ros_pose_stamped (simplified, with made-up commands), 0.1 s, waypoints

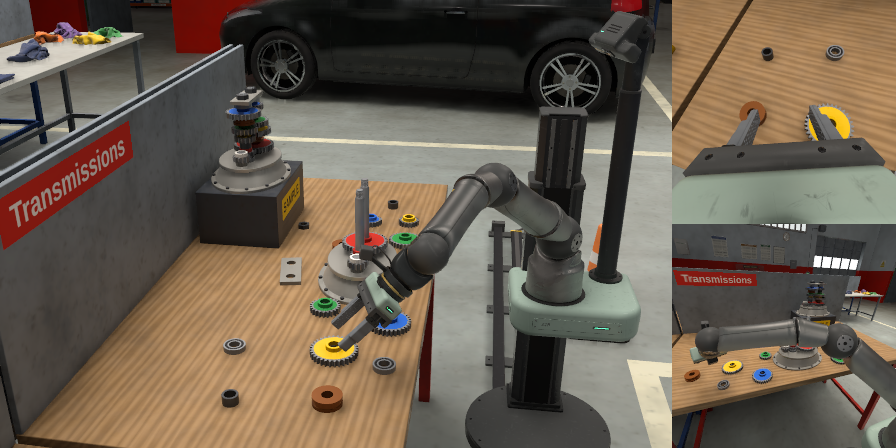R 681 -464 104, 24 -70 -68, -95 -32 0, 72. Camera 1920 -252 863, -91 -16 -39, -17 99 -2
pose: {position: {x: 0.6811, y: -0.4638, z: 0.1038}, orientation: {x: 0.745, y: -0.533, z: 0.327, w: 0.234}}
gripper: {position: 0.0716}

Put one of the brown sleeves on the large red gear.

pose: {position: {x: 0.7195, y: -0.4645, z: 0.0952}, orientation: {x: 0.781, y: -0.470, z: 0.352, w: 0.213}}
